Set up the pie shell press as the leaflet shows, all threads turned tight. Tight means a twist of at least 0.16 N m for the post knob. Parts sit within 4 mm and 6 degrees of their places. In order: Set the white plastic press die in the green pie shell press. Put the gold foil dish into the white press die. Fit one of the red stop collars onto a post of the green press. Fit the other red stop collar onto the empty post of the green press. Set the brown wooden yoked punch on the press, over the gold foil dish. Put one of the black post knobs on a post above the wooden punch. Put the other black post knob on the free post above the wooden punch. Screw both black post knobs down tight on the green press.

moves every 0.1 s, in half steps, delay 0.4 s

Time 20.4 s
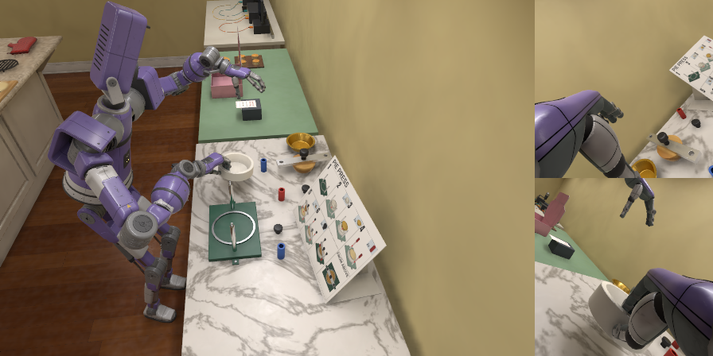C541 R453733530533587537559451565013t516533623i518563626m504561625r488562621e402703424 L480685598541590487414543526096t515512623i521394624m504394625r487393622e390696644

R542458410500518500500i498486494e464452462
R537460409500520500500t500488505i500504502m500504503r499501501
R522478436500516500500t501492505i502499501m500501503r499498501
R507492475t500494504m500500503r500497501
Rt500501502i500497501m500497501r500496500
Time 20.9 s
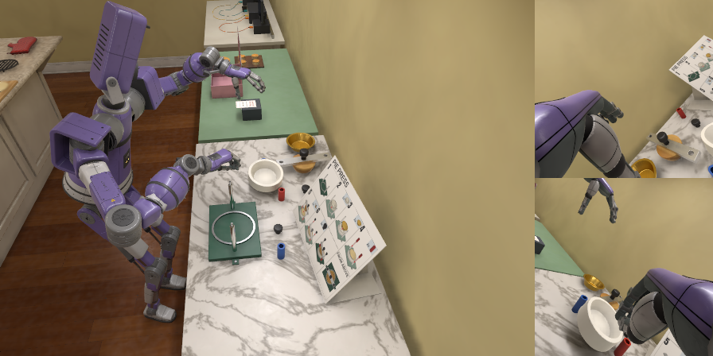C541 R465717510538587532566450556000t514548619i519555624m504554622r488559620e396687414 L480685598541590487413543526096t515512623i521394624m504394625r487393622e390696644

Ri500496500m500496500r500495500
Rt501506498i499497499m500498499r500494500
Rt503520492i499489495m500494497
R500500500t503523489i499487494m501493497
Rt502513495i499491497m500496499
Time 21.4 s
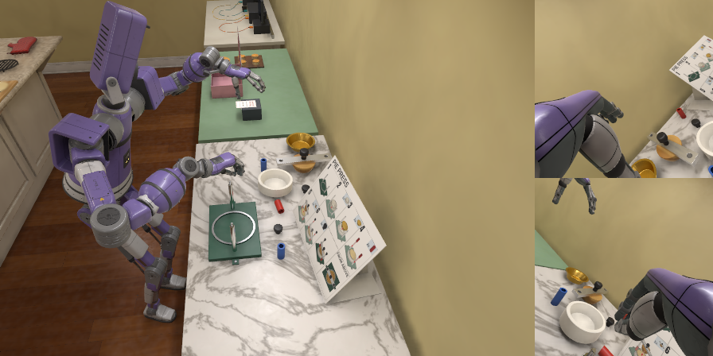C541 R468714502540587529570450551000t515541624i521554626m504554625r487556621e393684411 L480685598541590487413543526096t515512623i521394624m504394625r487393622e390696644

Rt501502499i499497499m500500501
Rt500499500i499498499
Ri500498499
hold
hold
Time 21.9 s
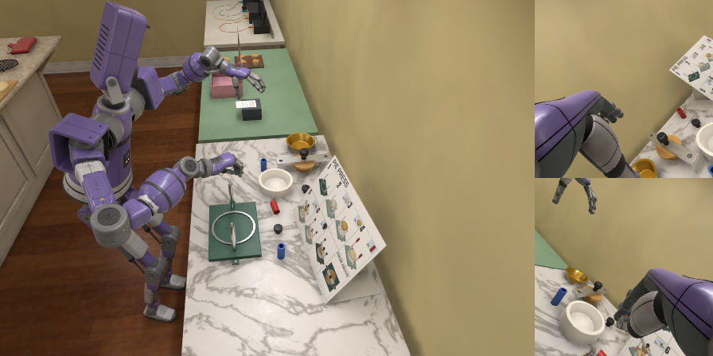C541 R468714502540587529570450551000t514545623i521553626m504551625r488551621e393684411 L480685598541590487413543526096t515512623i521394624m504394625r487393622e390696644

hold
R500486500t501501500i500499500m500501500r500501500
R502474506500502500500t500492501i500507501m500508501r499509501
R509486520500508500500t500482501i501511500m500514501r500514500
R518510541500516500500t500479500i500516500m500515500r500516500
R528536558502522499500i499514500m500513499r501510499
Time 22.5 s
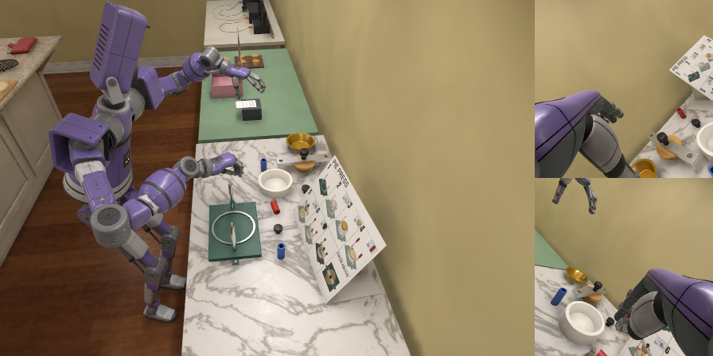C541 R468714502540587529570450551000t514543624i522553625m504551625r488551621e393684411 L480685598541590487413543526096t515512623i521394624m504394625r487393622e390696644

R533548569501528497500t501493500i499508500r500509500
R536562577501530497500m500505500r500505500e568578592
R537568579501532497500e560578602
R538576576501530497500e547576606
R534580574501530497500e533572608
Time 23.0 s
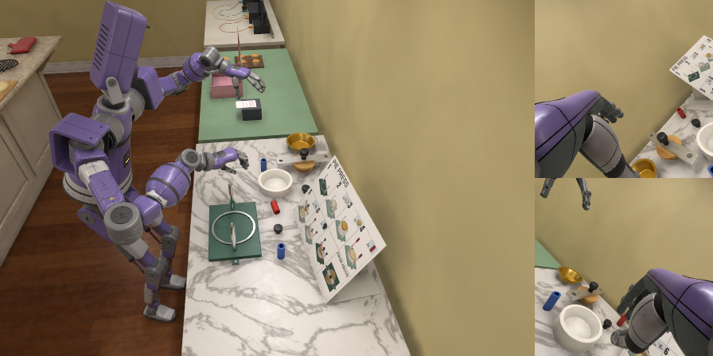C541 R472714509543587526574450544030t514523624i522569626m504567625r487568621e401689417 L480685598541590487413543526096t515512623i521394624m504394625r487393622e390696644

R532580568501528497500e522564606
R528574558501526497500e511552597
R520562542499520498500e502540574
R512548528499512498500e499526552
R506532513499506498500
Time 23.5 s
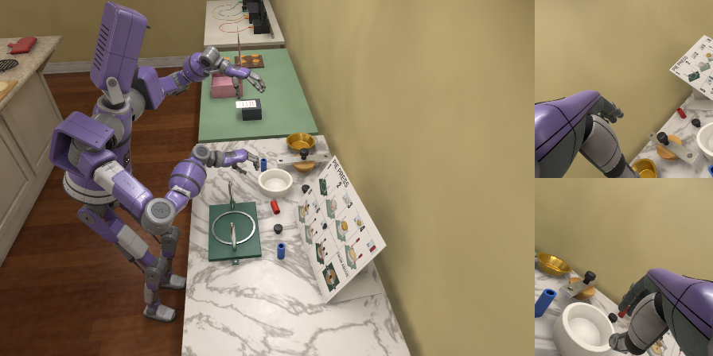C541 R482733530550586513583448520036t515521625i521572626m504572625r487573621e415711448 L480685598541591487413543526096t515512623i521394624m504394625r487393622e390696645

R502510503
hold
hold
R510518500
R518538502
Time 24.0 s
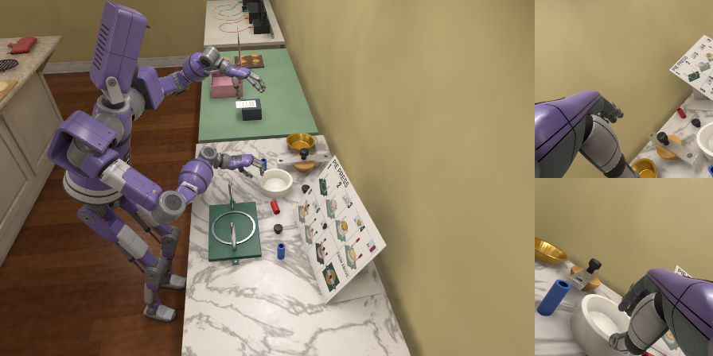C541 R486745538552585506584447510036t515521625i521572626m504572625r487573621e415717460 L480685598541590487413543526096t515512623i521394624m504394625r487393622e390696644

R517550503
R509546503500502500500
R504544502e495512511
R501538502e495508506
R500526500
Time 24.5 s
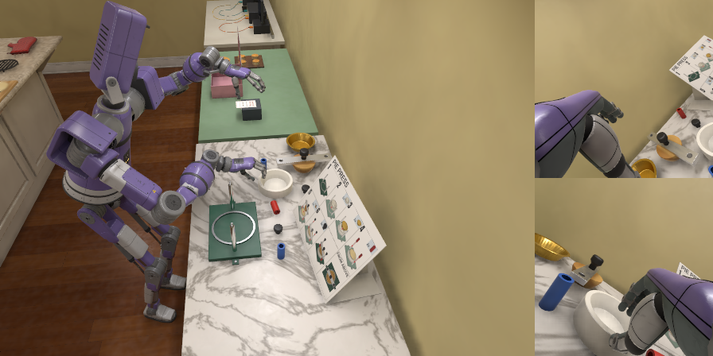C541 R488751538553585506584447510036t515521625i521572626m504572625r487573621e414719462 L480685598541590487413543526096t515512623i521394624m504394625r487393622e390696644

R500508500
hold
Rt500504500i500496500m500497500r500497500
Rt500506500i500494500m500495500r500495500
Rt500506500i500494500m500495500r500495500
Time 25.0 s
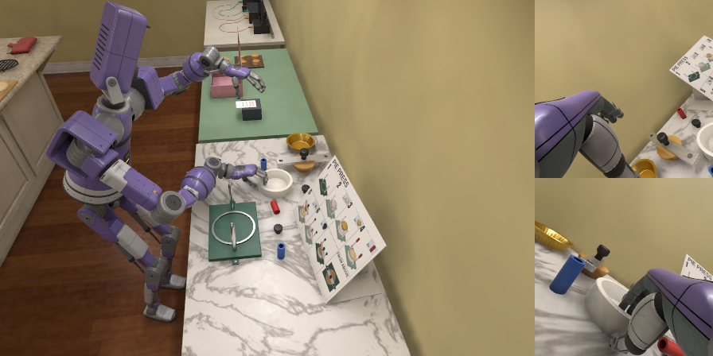C541 R489759538553585506584447509036t515521625i521572626m504572625r487573621e413721464 L480685598541590487413543526096t515512623i521394624m504394625r487393622e390696644

Rt500505500i500494500m500495500r500495500
Rt500505500i500494500m500495500r500495500
Rt499504500i500494500m500495500r500499500
Rt499504500i500499499m500495500r500501500
Rt499500500m500495500
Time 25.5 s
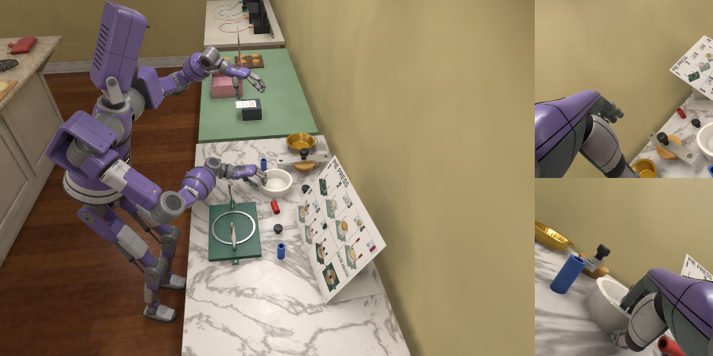C541 R489759538553585506584447509023t516528625i521565626m504567625r487567622e413721464 L480685598541590487413543526096t515512623i521394624m504394625r487393622e390696644

Rt500507498i500493498m500498499r500498499
Rt502520493i499484496m500495497r500497499
Rt503531486i499478492m501491495r500495499
Rt504534485i499477491m501490496
Rm501490496r501495499
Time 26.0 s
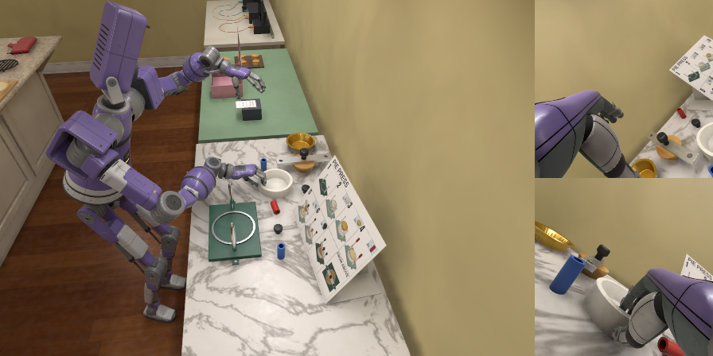C541 R489759538553585506584447509017t515531625i521563625m504562626r487567622e413721464 L480685598541590487413543526096t515512623i521394624m504394625r487393622e390696644

Rt503532485
hold
hold
R500490500
R500478500
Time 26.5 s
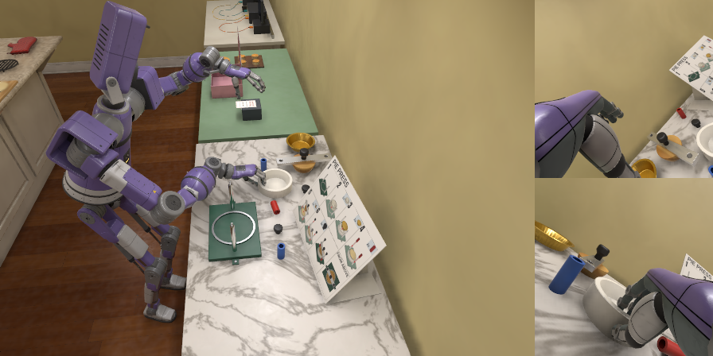C541 R489759538552585505584447509013t517533624i526561626m505561625r488566622e413721464 L480685598541590487413543526096t515512623i521394624m504394625r487393622e390696644

R500464500
R500460500
R500460500
R500464500
R500476500501500497500e508488494
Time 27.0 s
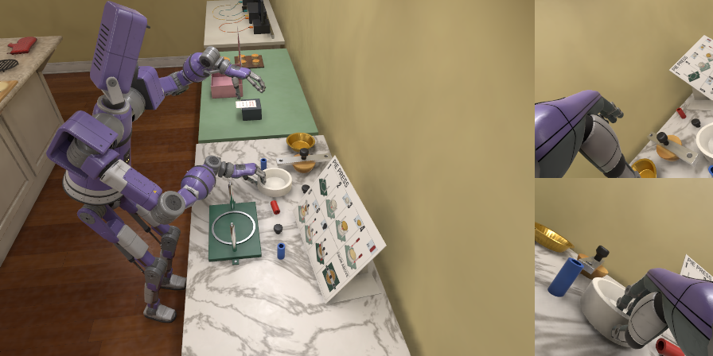C541 R489757538552585505585448509013t517532624i527559626m505560625r489566622e413721463 L480685598541590487413543526096t515512623i521394624m504394625r487393622e390696644

hold
Rt503534484i493479490r500494498
hold
R502496499
R511482488501498497500
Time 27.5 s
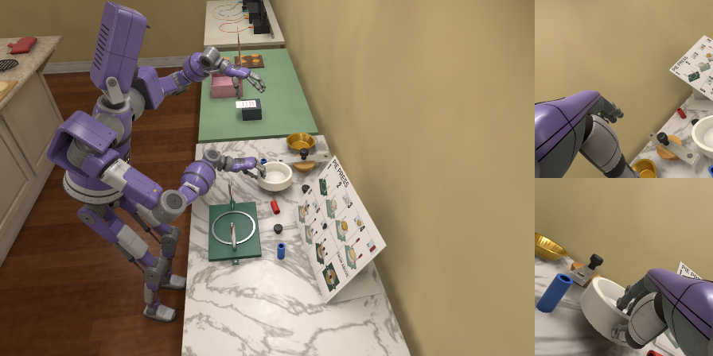C541 R489749538552585506585448509013t517531624i527559626m505560625r489566622e415718462 L480685598541590487413543526096t515512623i521394624m504394625r487393622e390696644

R520466472
R524448450502496499500
R519442433500494500500
R508438419500492500500e495456419
R493442412500492500500t502531486i502476490e482454408
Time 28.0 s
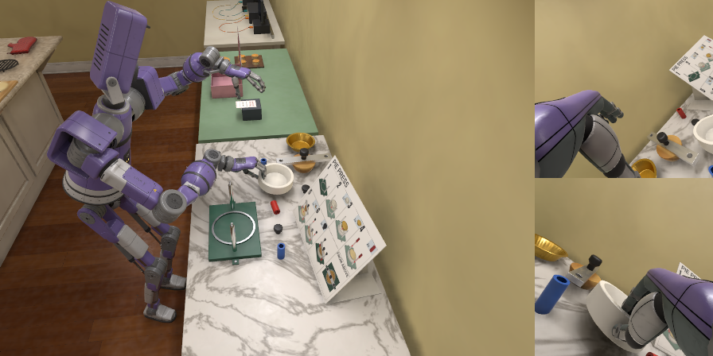C541 R491746536553585506584447510012t517534624i518562626m505560625r488562621e416716460 L480685598541590487413543526096t515512623i521394624m504394625r487393622e390696644

R478444408500492500500e467454403
R468448408500492500500e456456404
R460456411501492502500
R454460408501490502500
R449464409500490500500
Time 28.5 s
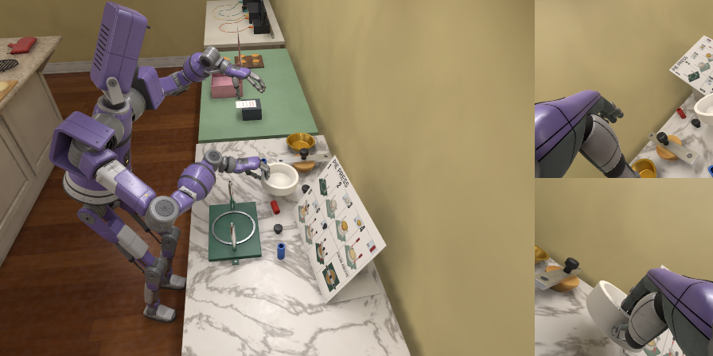C541 R492732516551586510584448515013t517533624i522562626m505561625r489563621e413706439 L480685598541590487414543526096t515512623i521394624m504394625r487393622e390696644

R444472412498490501500
R438484414499490503500e408452427
R435494416501490502500e399452434
R431512421501492502500e395460446
R427528429501492502500
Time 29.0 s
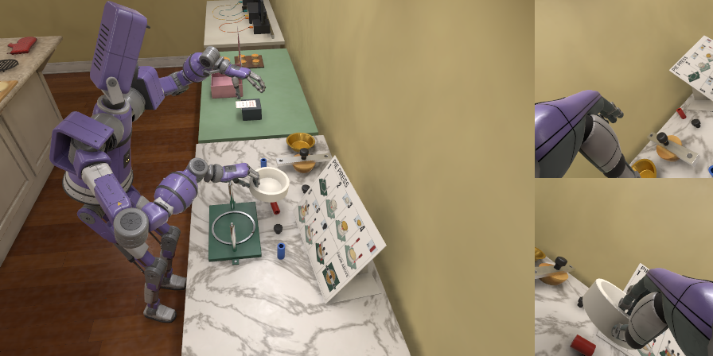C541 R481723495549586513584450521013t517533624i523561626m505561625r489564621e400697420 L480685598541590487414543526096t515512623i521394624m504394625r487393622e390696644

R427550443499492503500
R432562454500492500500
R440572469500494500500
R449570479500496500500
R462562490
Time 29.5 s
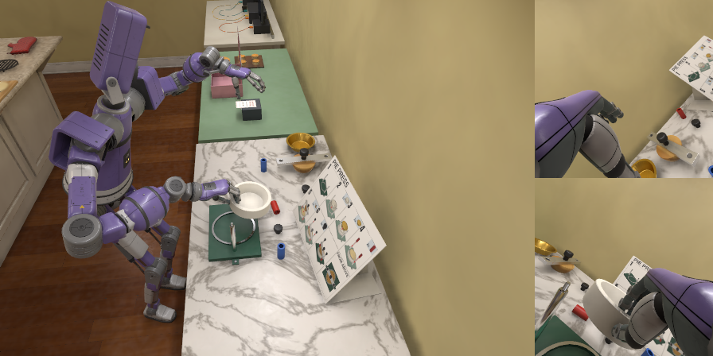C541 R462727474545588518583452529013t517533624i523561626m505561625r489564621e371685403 L480685598541590487414543526096t515512623i521394624m504394625r487393622e390696644

R473546497500498500500
R487524499
hold
R500498500
hold
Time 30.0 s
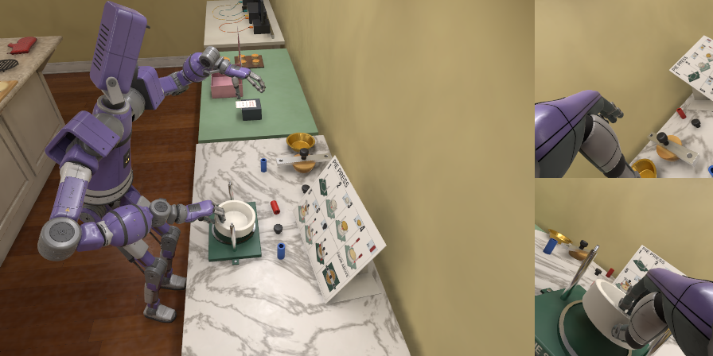C541 R451744469543588519582453532013t517533624i523561626m505561625r489564621e360687402 L480685598541590487413543526096t515512623i521394624m504394625r487393622e390696644

R498498501
R497506507497500495500
R495514511492498491500
R498518511493498493500
R500518507495500496500
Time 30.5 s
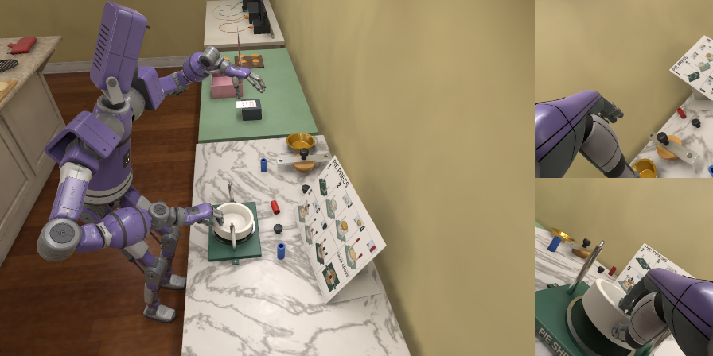C541 R450745469543588519582453532013t517533624i523561626m505561625r489564621e360687402 L480685598541590487413543526096t515512623i521394624m504394625r487393622e390696644

R505514504
R508510504
R509504503501500497500
R507504503501500494500
R507504503503500493500
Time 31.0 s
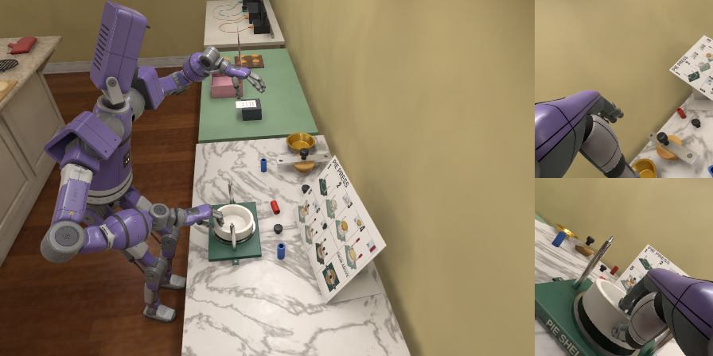C541 R450749471546588515580452535013t517533624i523561626m505561625r489564621e361691403 L480685598541590487413543526096t515512623i521394624m504394625r487393622e390696644

R507504503503500493500
R504504502503500493500
R504506502503500493500
R504506502504500492500
R504504502503500491500
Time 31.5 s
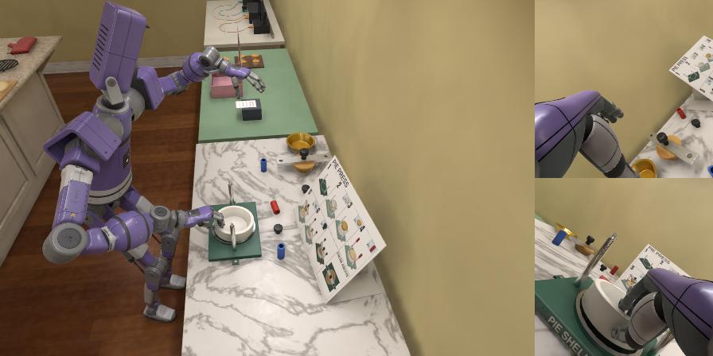C541 R450751471548586515579450534013t516531624i523559626m505559625r489563621e361694404 L479685598541590487414543527096t515512623i521394624m504394625r487393622e390696644

R504506502502500492500
R503504501502500492500
R503504501503500493500
R503504501503500493500e501504502
R502502499e501502502
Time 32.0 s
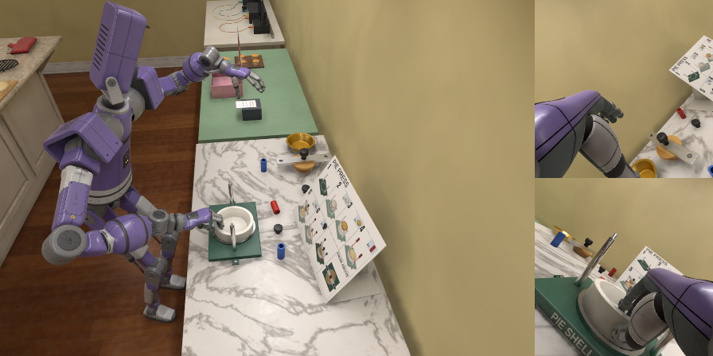C541 R450753471552584517577446533013t516531624i523559626m505559625r489563621e359696404 L479685598541590487414543526096t515512623i521394624m504394625r487393622e390696644

R501502497501500494500
hold
hold
hold
R503504501
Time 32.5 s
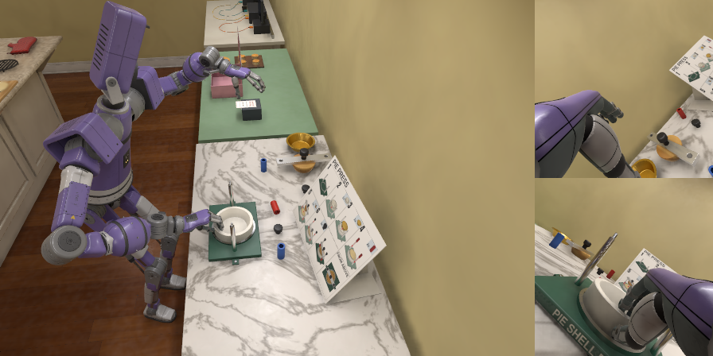C541 R450754470555582518575442533013t516531624i523559626m505560625r489563621e358697405 L480685598541590487413543526096t515512623i521394624m504394625r487393622e390696644

R503508501500500500500t503526490i497484493m500494496r499498499
Rt501509498i499495498m500498499r500499500
R503508501t500499500i501500500m500501500r500501500
Rt500498500i501501500
Rt500498500i501501500m500501500r500502500
Rt500498500i500502500m500502500r500502500
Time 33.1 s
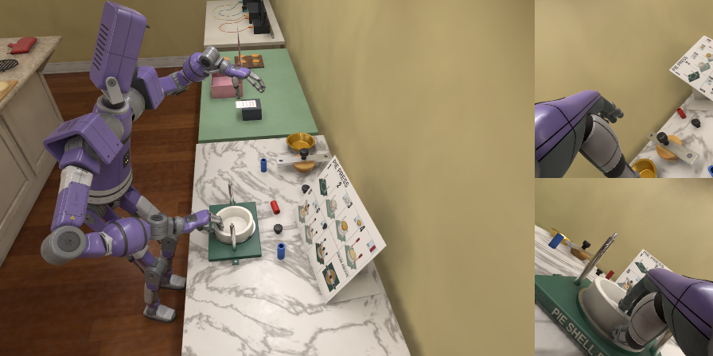C541 R450754470555581518575442533014t516532624i522560626m505561625r488564621e358697405 L479685598541590487413543526096t515512623i521394624m504394625r487393622e390696644

Rt500495500i500506499m500506500r500506500
Rt500491500i499509499m500508500r500508500
Rt499490501i498507500m499506500r499505500
R500504500t499490501i498503500r499501500
R497502499t499490501r499497500 L503502501t500498501i500502501m500503500r500503500
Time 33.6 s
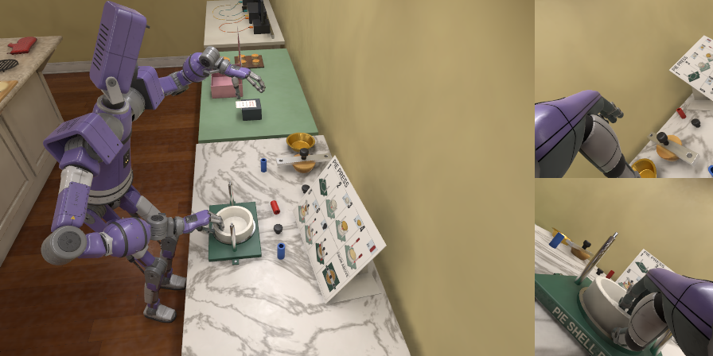C541 R450755470556581518574442533020t516529624i523564626m505564625r489568621e358697405 L480685598541590487413543526096t515512623i521394624m504394625r487393622e390696644

R496484498t499490502 L511516502500496500500t500492501i500508501m500508500r500508500
R493464497t499490502 L522532504500494500500t500489501i500511501m500512500r500512500
R493450497t500496501 L537552508499492498500t500488500i500513500m500512500r500512500
R494450495t500504500 L548568510499490498500t500488500i500511500m500512500r500512500
R494458485501502502500t500506499 L558582514499488498500t500487500i500512500m500512500r500512500
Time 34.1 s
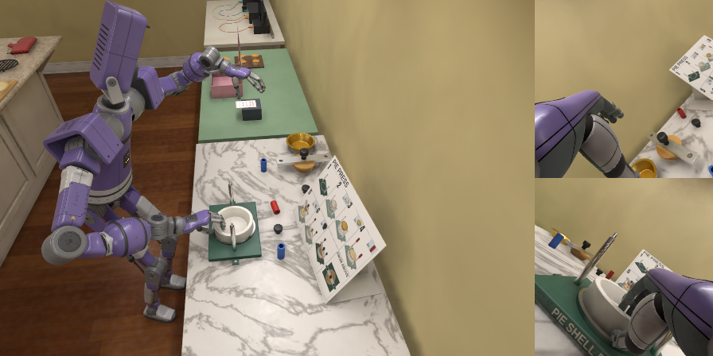C541 R450753470556581518575442533033t515522624i521570625m504570625r487571621e358696405 L480686598541590488413543526096t515509624i521398625m504397625r488397622e390697644

R497460471501504502500 L562588513502486499500t500486500i500512500m500512500r500512500
R498458451501508504500 L565590513501486497500t500488500i500511500m500512500r500512500
R499450435499510506500t500501500 L566590515501484497500t500490500i500510500m500511500r500511500
R498444423499512506500 L565588516499484498500t500493499i500505499m500502499r500506500
R498440416500514507500 L565590516501482497500t500502500i500502500m500501500r500501500
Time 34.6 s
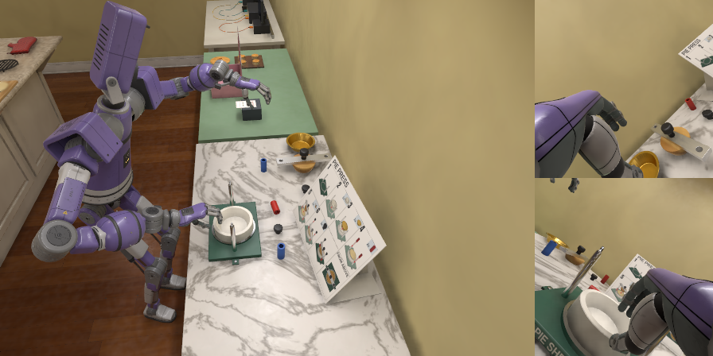C541 R448743468555582517575442532033t515522624i521570625m504570625r487570621e356689402 L491701601542590490412543518061t515491624i521416626m504415625r488415622e391702642

R498444416500516507500 L561588518501478497500t500499500i500501500m500502500r500501500
R499444413500518507500 L561590518501476497500t500491498i500506499m500505499
R499444413501520509500 L555588516501478497500t500499500i500501500m500501500
R500444412502522511500 L545584513501480497500t500496500i500503500m500501500
R500450420501522512500 L533570509501484497500t500503501i500498501m500500501
